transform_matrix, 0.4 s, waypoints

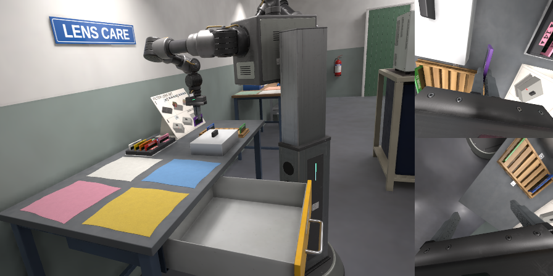R 463 -172 1125, 0 0 -100, 1 100 0, 110. L 442 219 977, -1 0 -100, 82 57 -1, 5. Base. Camera -895 945 1288, 83 -48 -28, -52 -85 -10
right matrix: -1.000 0.008 0.000 0.463 0.008 1.000 -0.004 -0.172 0.000 -0.004 -1.000 1.125; gripper: 0.110
left matrix: -0.573 0.819 -0.006 0.442 0.819 0.573 -0.003 0.219 0.001 -0.007 -1.000 0.977; gripper: 0.005
base: 0.000 0.000 0.000

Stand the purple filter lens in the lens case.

right matrix: -1.000 0.008 0.000 0.463 0.008 1.000 -0.005 -0.172 0.000 -0.005 -1.000 1.125
left matrix: -0.574 0.819 -0.004 0.488 0.819 0.574 0.000 0.365 0.002 -0.004 -1.000 0.977; gripper: 0.000
